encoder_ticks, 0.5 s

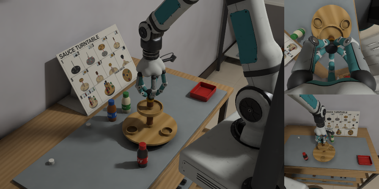R joints 5 19 117 0 44 -117, 519 -38 216, 0 0 -100, -38 92 0, 29, tips 0 -23 146, 21 -7 146, 13 19 146, -13 18 146, -22 -7 146. Torso joints 748. Base. Camera -256 758 931, 60 -58 -55, -69 -72 0
2103,2268,3383,2047,2543,715,29,0,-23,146,21,-7,146,13,19,146,-13,18,146,-22,-7,146,748,0,0,2048

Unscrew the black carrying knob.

2102,2268,3381,2044,2545,169,31,0,-24,146,22,-7,146,13,20,146,-13,19,146,-23,-7,146,748,0,0,2048
